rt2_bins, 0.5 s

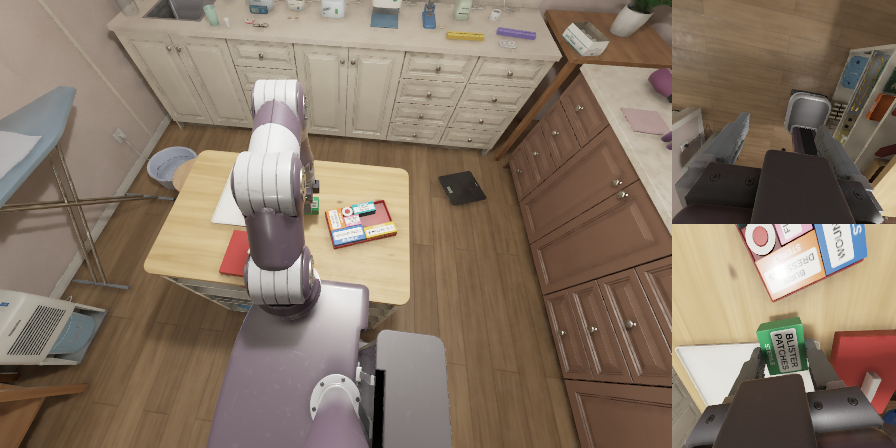R 110 -556 108, 1 -2 -100, -13 99 -2, 58. L 399 299 244, 0 0 -100, 0 -100 0, 94. Base. Head -83 62. Camera -51 -66 885, 6 -47 -88, -99 -12 0

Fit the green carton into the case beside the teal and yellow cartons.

0 28 127 127 128 128 151 106 128 128 128 128 128 128 0 128 128 128 128 128
